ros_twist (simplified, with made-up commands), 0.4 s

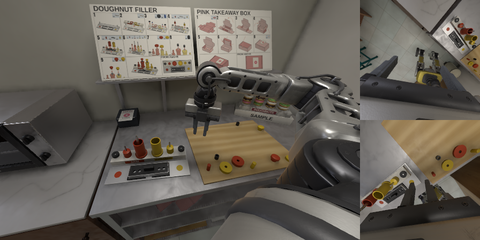R 335 -322 182, 0 0 -100, -80 -60 -1, 26. L 330 200 468, 0 0 -100, 0 -100 0, 110. Base. Head -38 36. Camera 110 -53 484, 64 -49 -59, -61 -79 0

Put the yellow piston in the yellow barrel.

right_twist: {linear: {x: -0.149, y: -0.194, z: -0.006}, angular: {x: 0.00, y: 0.00, z: -0.36}}
right_gripper: {position: 0.026}
left_twist: {linear: {x: 0.000, y: 0.000, z: 0.000}, angular: {x: 0.00, y: 0.00, z: 0.00}}
left_gripper: {position: 0.110}
cmd_vel: {linear: {x: 0.000, y: 0.000}, angular: {z: 0.000}}
head: {pan: 0.00, tilt: 0.00}
